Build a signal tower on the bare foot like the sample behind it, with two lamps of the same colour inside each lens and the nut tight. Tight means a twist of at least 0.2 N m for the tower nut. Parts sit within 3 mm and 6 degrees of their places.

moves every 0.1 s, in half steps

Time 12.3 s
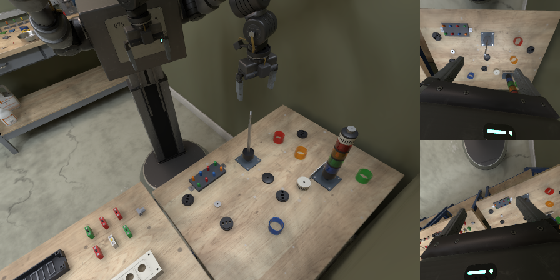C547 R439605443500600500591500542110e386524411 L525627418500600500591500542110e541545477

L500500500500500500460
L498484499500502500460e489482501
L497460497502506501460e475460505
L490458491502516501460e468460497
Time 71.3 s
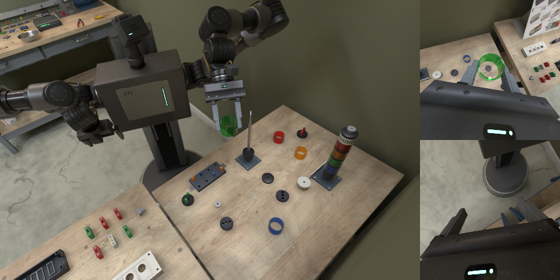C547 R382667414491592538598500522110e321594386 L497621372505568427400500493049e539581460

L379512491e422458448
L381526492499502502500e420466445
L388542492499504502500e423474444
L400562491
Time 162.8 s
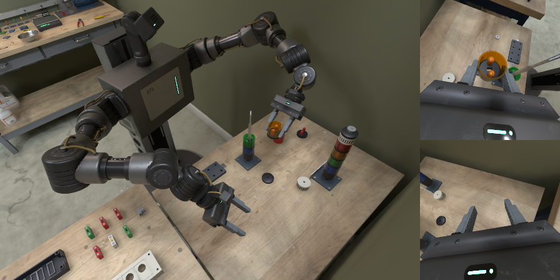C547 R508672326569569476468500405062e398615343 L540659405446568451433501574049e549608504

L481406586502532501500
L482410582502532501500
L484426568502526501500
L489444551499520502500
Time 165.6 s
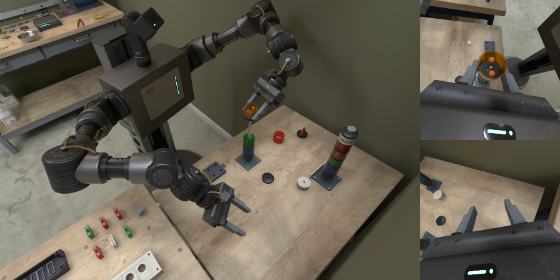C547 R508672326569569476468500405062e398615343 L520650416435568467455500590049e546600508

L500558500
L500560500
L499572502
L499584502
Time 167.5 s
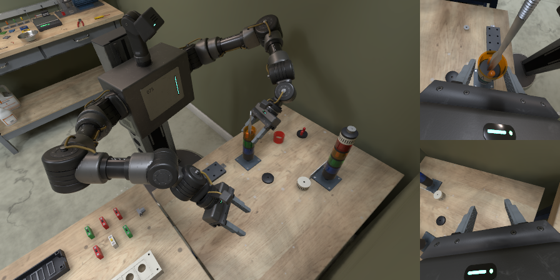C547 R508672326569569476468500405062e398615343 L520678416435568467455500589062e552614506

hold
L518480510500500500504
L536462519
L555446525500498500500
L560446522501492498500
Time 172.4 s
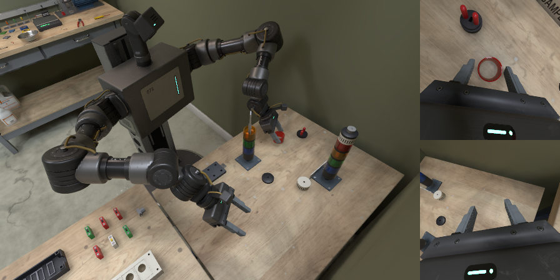C547 R508672326569569476468500405062e398615343 L563712444551584481464501407066e552619500

L500518500498498499500
hold
hold
hold
L499500502500500500481
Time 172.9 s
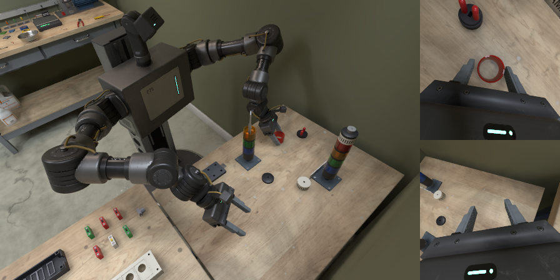C547 R508672326569568476468500405062e398615343 L563715444551584481464500407066e552621500

hold
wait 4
L500500500500500500496
hold
hold
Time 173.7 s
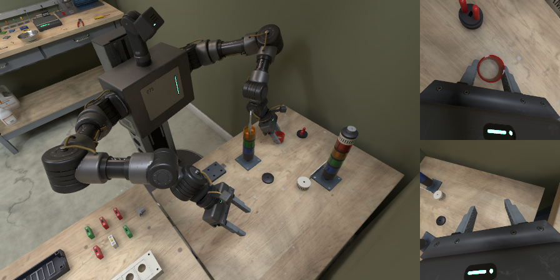C547 R508672326569569476468500405062e398615343 L563715444551584481464500407049e553621500

L500476500
L504452499
L522432502500494500500
L541432508500486500500e491456524
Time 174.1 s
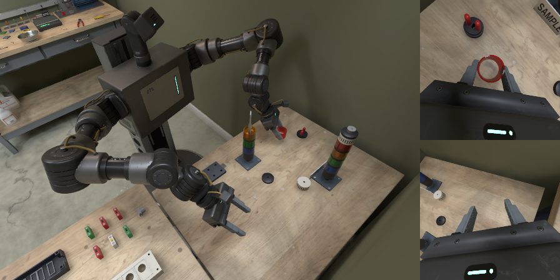C547 R507672326569568476468500405062e398615343 L566705444552584482467500406049e552617502

L569448514500476500500e494468521
L590468519500468500500
L601484519500464500500
L601492519500464500500
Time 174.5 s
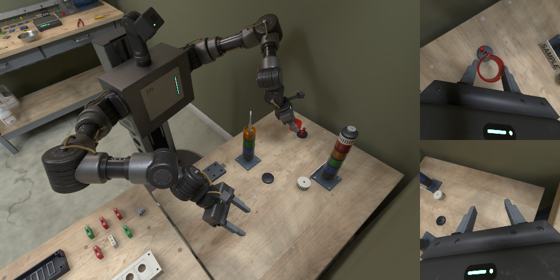C547 R508672326569569476468500405062e398615343 L583699447554584493487500401049e551613506

L576506516500474500500
L549516510501484498500
L522514504501492498500
hold
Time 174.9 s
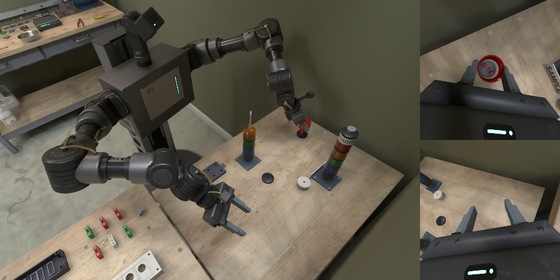C547 R508672326569569476468500405062e398615343 L592702449554584499498500400049e552617504

L500500500
hold
hold
L500510500500502500500
L500520500500504500500
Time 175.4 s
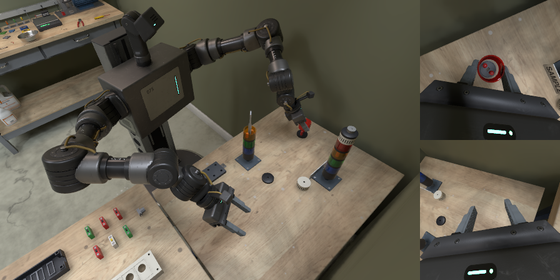C547 R508672326569569476468500405062e398615343 L592702449554584499498500400049e552617504

L500530500500504500500
L500534500
L500534500
L500528500
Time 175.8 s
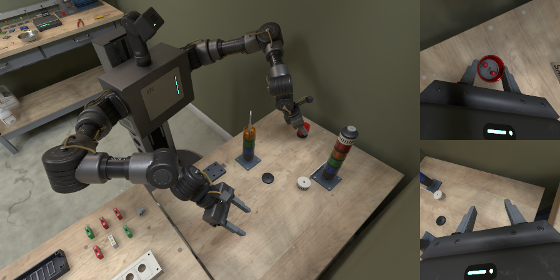C547 R508672326569569476468500405062e398615343 L592708449554584498496500400049e553621503

L500522500
L500516500
L500508500
hold
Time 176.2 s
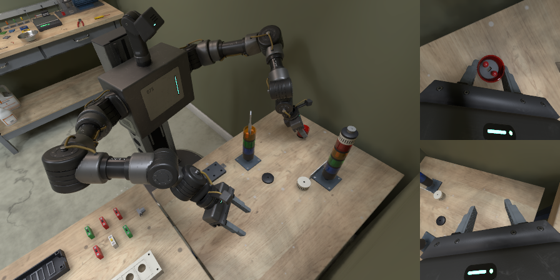C547 R508672326569569476468500405062e398615343 L592712449555584498496500400049e554623503

hold
hold
L499502502500500500510
L499502502500500500508
hold
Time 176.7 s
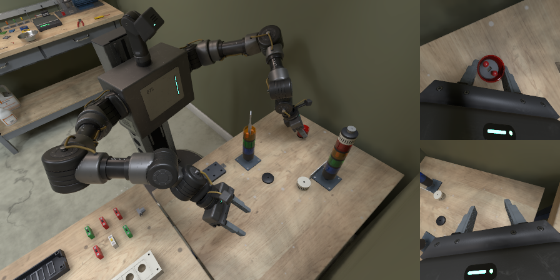C547 R507672326569568476468500405062e398615343 L592712449555584498496500400052e554623503

hold
hold
hold
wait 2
L500510500
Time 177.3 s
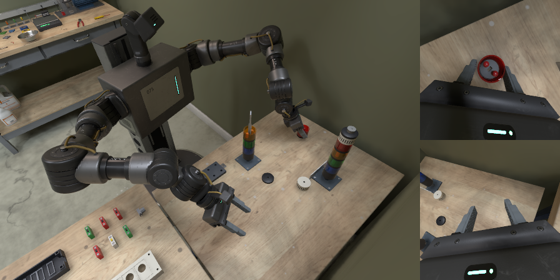C547 R508672326569569476468500405062e398615343 L592712449555584498496500400057e554624503

L500518500
L500516500e499504496
hold
hold
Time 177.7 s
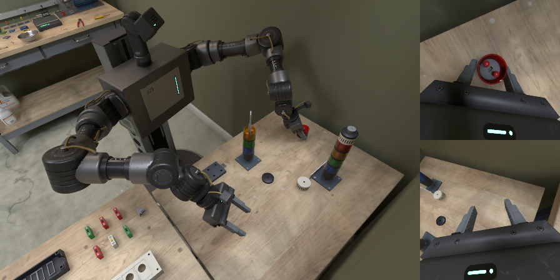C547 R508672326569569476468500405062e398615343 L592714449555584498496500400057e554624502

hold
hold
L500500500500500500487
hold
hold
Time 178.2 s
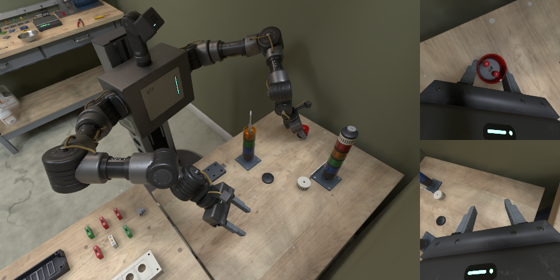C547 R508672326569569476468500405062e398615343 L592714449555584498496500400050e554624502

hold
hold
L500500500500500500493
L500500500500500500504
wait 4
L499472502
L494444505
L480420511500504500500
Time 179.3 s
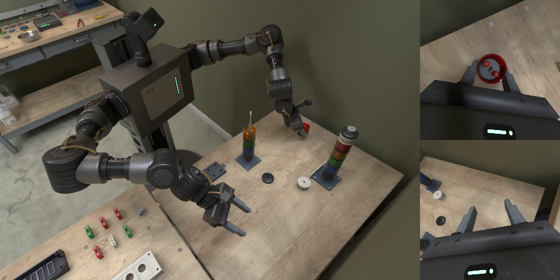C547 R508672326569569476468500405062e398615343 L592710449555584498496500400049e554621503

L460416522500506500500
L438422534500510500500
L419434543500514500500e485434552
L406440543500514500500e472420540
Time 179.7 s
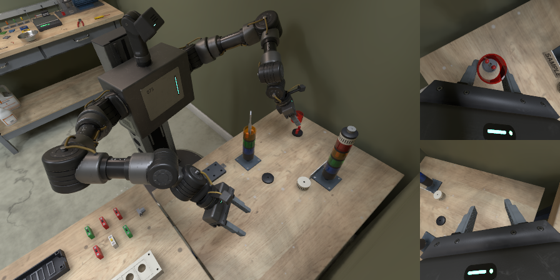C547 R508672326569569476468500405062e398615343 L581695455555583494489499401049e552610512

L399442537501514502500e465418527
L395438523501514502500e453414511
L397438511501512502500e442412497
L397434495502510501500e434414483
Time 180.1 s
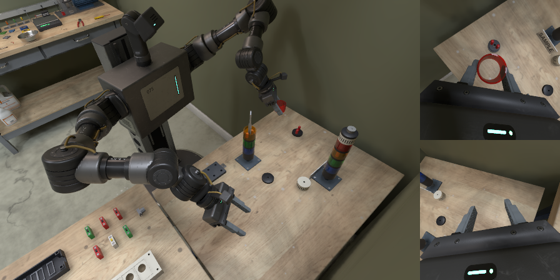C547 R508672326569569476468500405062e398615343 L561683460554584488480499402049e543593516

L402432479502508501500e431422473
L405432461502508501500e415416462
L408430450e408420458
L413432441499504502500e413436457
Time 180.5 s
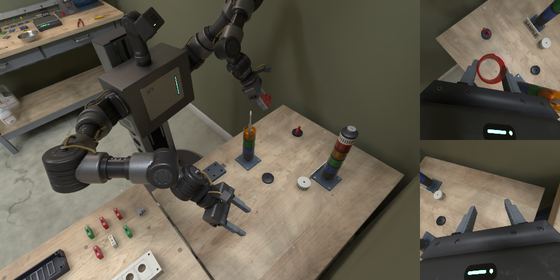C547 R508672326569569476468500405062e398615343 L543669454553583486475500403049e527577509

L419434434e423452458
L425436430500502500500e423460456
L425438430500502500500e423468456
L423436429500504500500e425472459
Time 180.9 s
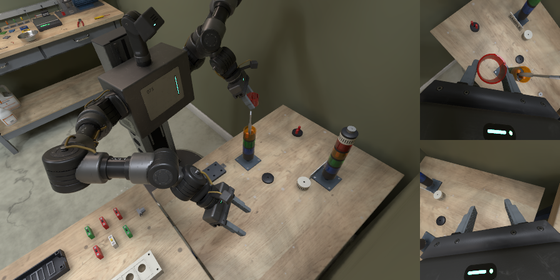C547 R508672326569569476468500405062e398615343 L527656441553584486474500404049e511569500

L425434430e424476461
L425434430e422480460
L428440433500502500500e422486462
L440450443e432488467
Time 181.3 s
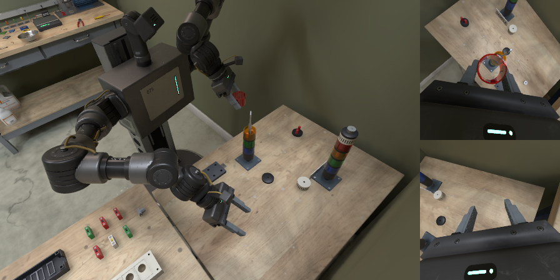C547 R508672326569569476468500405062e398615343 L512644427552584485472500404049e496565493

L455462455e449492476
L476478476e472496488
Le490500497
hold
